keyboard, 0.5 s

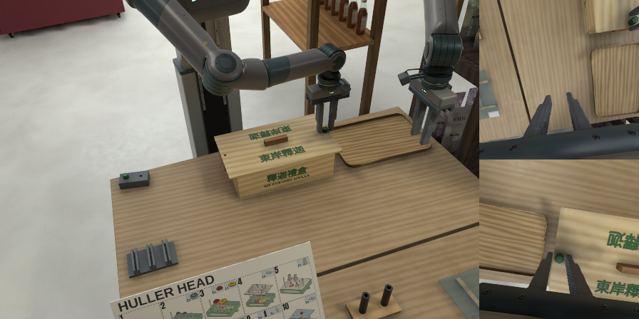R 222 845 1103, 0 100 0, -96 0 -27, 30. L 450 741 903, 0 100 0, -25 0 97, 35. Base. Camera 1692, -5 66 75, 100 8 0

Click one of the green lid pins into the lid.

R> r13
